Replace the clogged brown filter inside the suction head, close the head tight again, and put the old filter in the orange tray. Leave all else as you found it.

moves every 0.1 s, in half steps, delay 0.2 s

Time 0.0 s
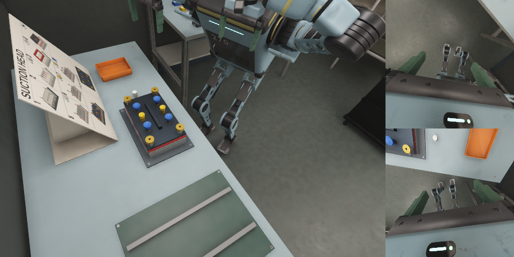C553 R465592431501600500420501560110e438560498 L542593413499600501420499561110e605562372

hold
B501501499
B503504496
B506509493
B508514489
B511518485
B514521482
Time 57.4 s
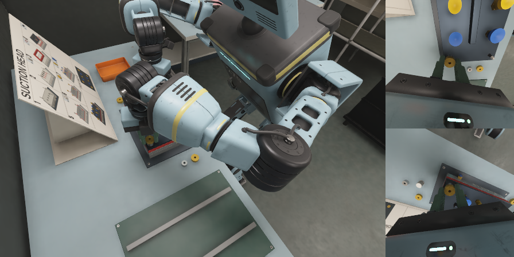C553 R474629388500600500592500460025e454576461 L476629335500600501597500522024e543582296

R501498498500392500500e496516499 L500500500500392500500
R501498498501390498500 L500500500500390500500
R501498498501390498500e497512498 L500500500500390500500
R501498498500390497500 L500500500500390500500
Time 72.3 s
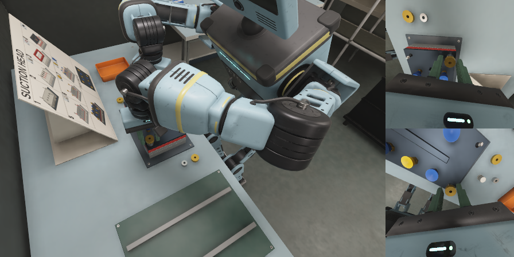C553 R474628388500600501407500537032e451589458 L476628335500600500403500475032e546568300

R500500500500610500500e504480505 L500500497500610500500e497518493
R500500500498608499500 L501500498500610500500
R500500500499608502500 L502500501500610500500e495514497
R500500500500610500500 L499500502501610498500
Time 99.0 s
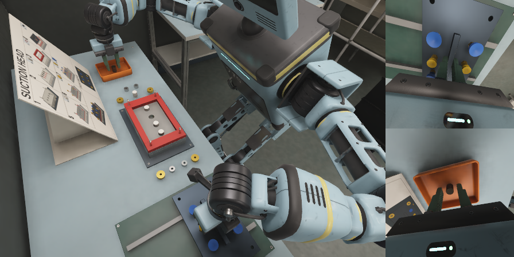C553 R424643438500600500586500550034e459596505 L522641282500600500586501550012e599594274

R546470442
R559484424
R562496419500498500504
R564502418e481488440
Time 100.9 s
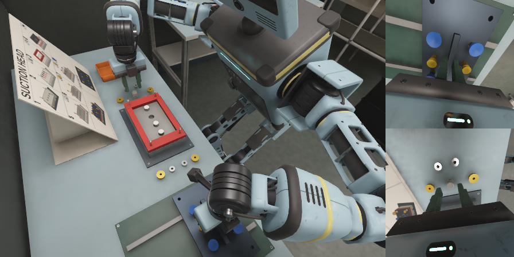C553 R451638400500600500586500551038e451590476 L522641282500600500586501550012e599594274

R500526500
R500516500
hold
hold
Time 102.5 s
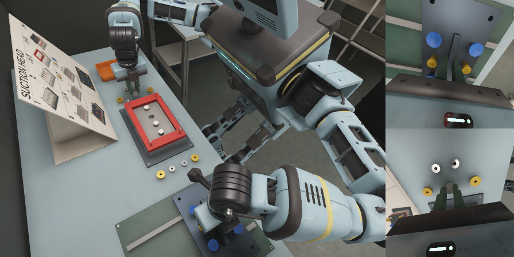C553 R452640400500600500586500551017e450592476 L522641282500600500586501550012e599594274

R524426463
R540456437
R550480420
R553496412
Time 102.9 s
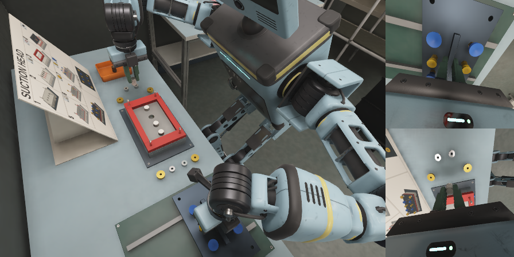C553 R455624395500600500586500551017e451583472 L522641282500600500586501551012e599594274

R554502411e516486408
R553506415e520490413
R545524429e518502427
R533544447
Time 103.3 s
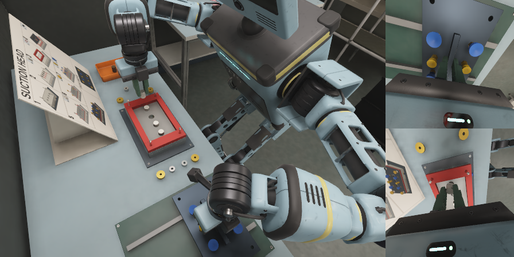C553 R465623378500600500586500551017e454580452 L522641282500600500586500551012e599594274

R517548473
R506538492
R500522500
hold
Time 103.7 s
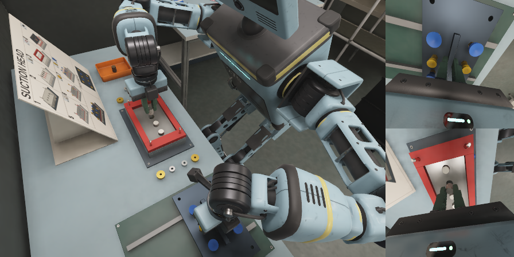C553 R472631366500600500586500551017e456582440 L522641282500600500586500551012e599594274

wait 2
R500504500
R498510499
R498512499
R500512500
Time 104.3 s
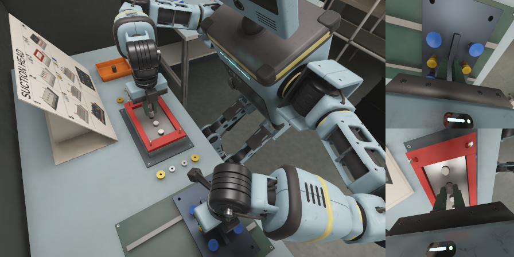C553 R472633366500600500586500551017e456584440 L522641282500600500586500551012e599594274

R500512500
R500510500
R500510500
R500510500
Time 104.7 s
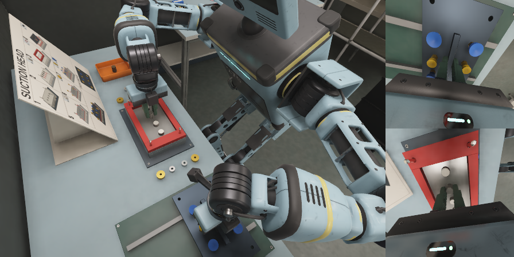C553 R472636366500600500586500551017e455585440 L522641282500600500586500551012e599594274

R500506500
R500502500500502500513
hold
R500500500500500500500
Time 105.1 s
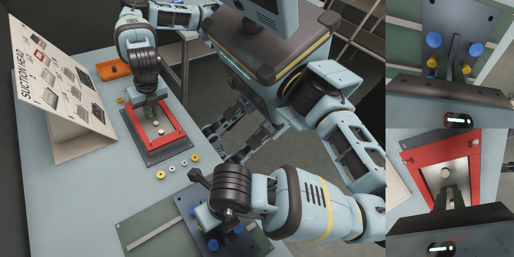C553 R472638366500600500586500551017e455586440 L522641282500600500586500551012e599594274

hold
hold
hold
R500478500 L499474502
R499454502500498500500 L495450507
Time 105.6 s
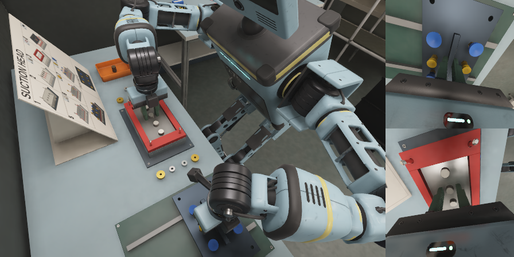C553 R472638366500600500586500550030e455586440 L522641282500600500586500551012e599594274

R491438513500486500500 L480436532
R479438529500472500500 L464438560
R466460547500452500500 L453448577500500500500
R456488562500436500500 L448458583e431470510
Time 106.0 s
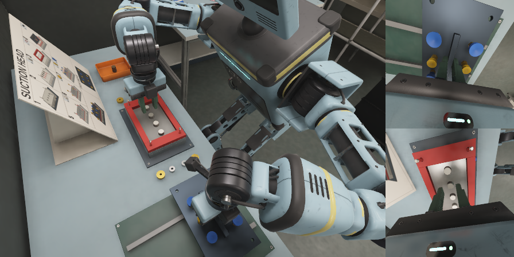C553 R471627367500600500582500557030e456583441 L519632287500600500586500551012e597591275

R451500566501430498500 L446468587e425468515
R451500566501430498500 L447472588e424470520
R452500567500430500500e488510568 L446476589e421476525
R452500567500430500500e494510567 L447482588e421480528
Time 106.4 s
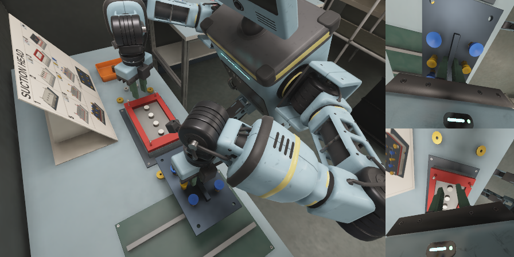C553 R461624381500600500547500588030e452583453 L508624305500600500586500551012e581585277

R452498567500428500500e495512565 L446488589e422480533
R451500566500430500500 L446494589e423480539
R451506566502430501500 L446496589e420482546
R453514562502432501500 L446494589e421484552
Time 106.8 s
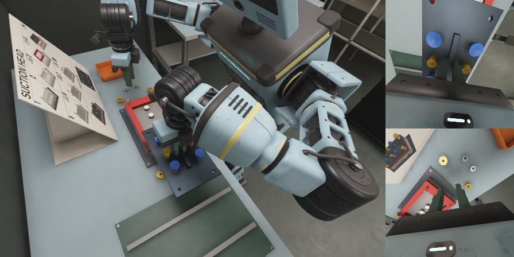C553 R451624396500600499496501600030e451586468 L497622325500600500586500551012e564580283

R465542549500448500500 L446494589e425484557
R478568531500466500500 L445494591e430486561
R490564515500482500500 L446494589e431492566
R498544503 L451496583e438494566
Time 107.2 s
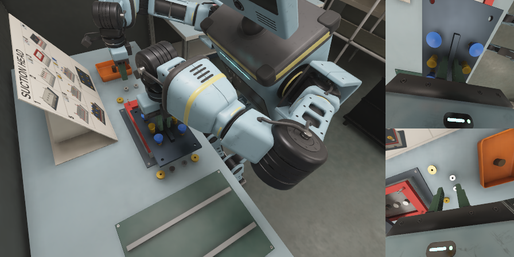C553 R442631408500600500454500589030e451591481 L485621346500600500586499551012e547577295

R502524501 L465508559e460500545
L480516532e478506524
L492510511e493506507
Le499500502
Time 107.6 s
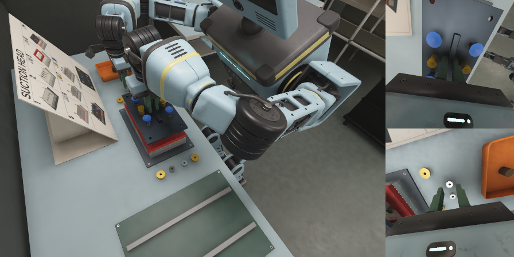C553 R441639409500600500449500586030e451596484 L476623361500600500586500551012e534576308

hold
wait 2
L502502501
L502508501499500502500
L500512500
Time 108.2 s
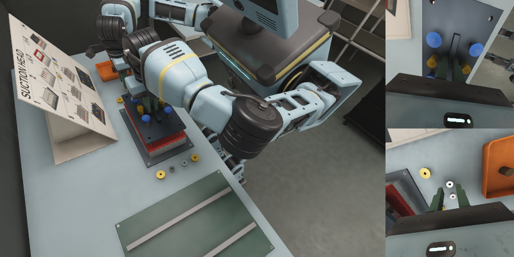C553 R442639409500600500449500586030e451596484 L475624362500600501586500551012e532577309

L500512500500500500500
L500516500
L500520500
L502518501
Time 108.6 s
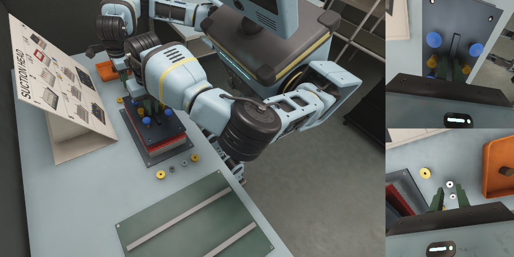C553 R442639409500600500449500586030e451596484 L475627362500600500586500551012e532578309

L502512501
L500504500
hold
hold
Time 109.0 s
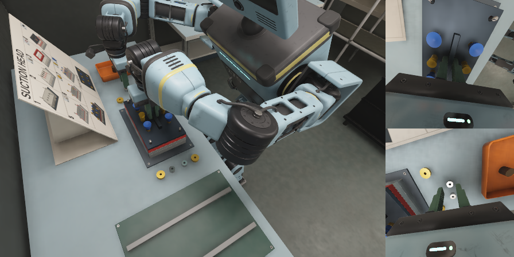C553 R442639409500600500449500586030e451596484 L475632362500600500586500551012e532581308

L500496500
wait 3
L500500500500500500510
L500500500500500500507
hold
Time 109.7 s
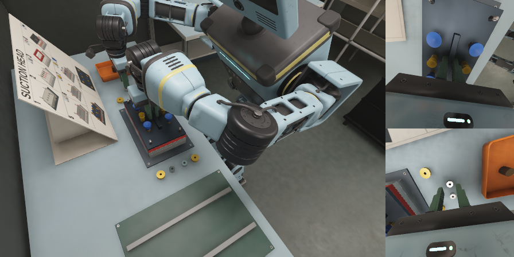C553 R442639409500600500449500586030e451596484 L475632362500600500586500551012e532581308

hold
L500492500
R500502500 L500472500
L507456493500490500500
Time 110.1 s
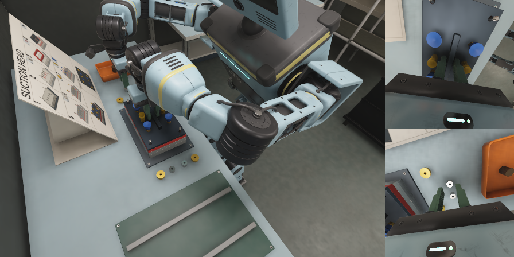C553 R442639409500600500449500586030e451596484 L475632362500600500586500551019e532581308

R500502500 L520454475500468500500
R500504500 L534464456500446500500e542470466
L546480442500428500500
R500504500 L552496434500416500510
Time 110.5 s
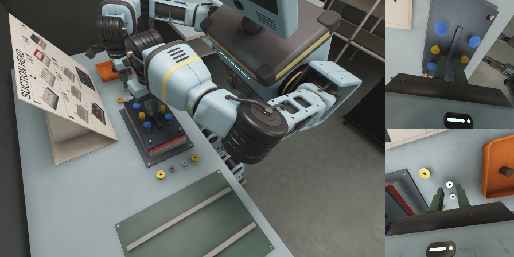C553 R442640409500600500449500586030e451596484 L478623358500600500577500564019e534577307

L553504432500412500500
R500504500 L553502432500412500500e568490453
L553502432500414500500e572486458
R500502500 L552508434500416500500
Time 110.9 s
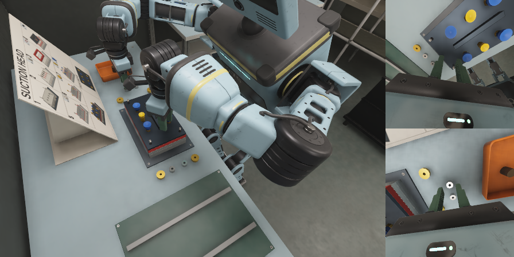C553 R442641409500600500449500586030e451597484 L489622344499600500524500597029e547574295

R498502499 L551524436501416498500
R498504499 L542546444501428498500
L526570467498458499500
R500502500 L510580485498482499500e509528487
